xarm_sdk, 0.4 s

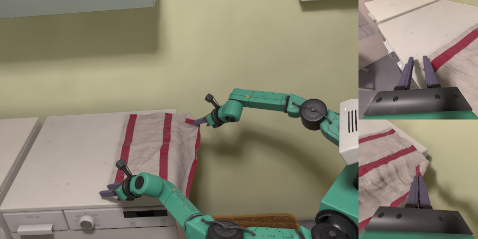R 768 -165 865, 82 -8 -56, -9 -100 0, 2. L 758 343 882, 85 8 -51, 10 -100 0, 26. Camera -108 875 1799, 57 -60 -56, -76 -64 -8
right.set_servo_cartesian([768.0, -164.8, 864.9, -179.8, -55.8, -5.5])
right.set_gripper_position(19)
left.set_servo_cartesian([758.2, 342.9, 881.8, -179.6, -59.1, 5.2])
left.set_gripper_position(272)

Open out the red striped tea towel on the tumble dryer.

right.set_servo_cartesian([768.5, -164.5, 864.5, -179.8, -55.8, -5.5])
right.set_gripper_position(0)
left.set_servo_cartesian([757.3, 338.7, 864.3, -180.0, -58.0, 4.7])
